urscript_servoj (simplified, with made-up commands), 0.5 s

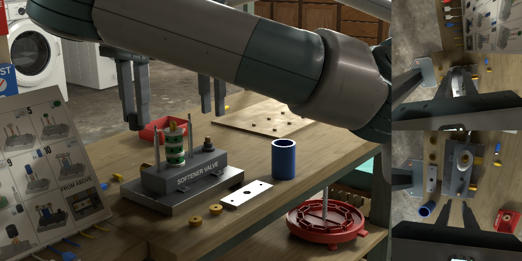R joints 107 12 -99 93 -73 85 -11, 576 25 166, -1 -1 -100, 100 -1 -1, 32. L joints 124 49 -113 110 -68 86 147, 549 284 221, 0 -1 -100, 100 3 0, 31. Torso joints 674. Base. Camera -238 949 538, 65 -69 -32, -74 -68 -4
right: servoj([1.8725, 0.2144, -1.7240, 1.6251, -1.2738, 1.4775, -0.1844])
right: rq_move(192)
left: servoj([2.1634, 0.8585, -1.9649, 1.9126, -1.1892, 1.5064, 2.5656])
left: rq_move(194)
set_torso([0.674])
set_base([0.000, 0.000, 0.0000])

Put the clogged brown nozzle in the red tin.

right: servoj([1.8401, 0.1702, -1.7403, 1.5957, -1.3071, 1.4446, -0.1718])
left: servoj([2.1649, 0.8695, -1.9755, 1.9184, -1.1993, 1.5083, 2.5656])
left: rq_move(255)
set_base([0.000, 0.000, 0.0004])
